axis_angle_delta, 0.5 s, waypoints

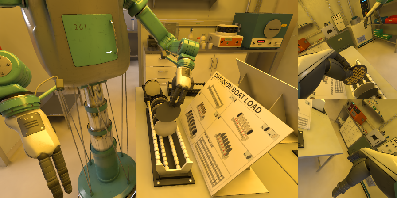R 487 -275 212, 0 0 -100, 100 0 0, 96, tips 15 -12 123, 21 106 124, 4 106 125. L 453 127 210, -12 -30 -95, -83 56 -8, 0, tips 16 -41 124, 21 -52 125, 4 -51 125. Base. Camera 787 -267 517, -66 56 -50, 64 77 1

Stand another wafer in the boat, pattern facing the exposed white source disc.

right position: 0.0 0.1 0.0
left position: 0.0 -0.1 -6.3; rotation: -0.19 -0.66 0.73 0.5; thumb: 0.1 -0.8 -0.3; index: 0.0 0.5 -0.2; middle: 0.0 0.3 -0.1
base: 0.0 0.0 0.0
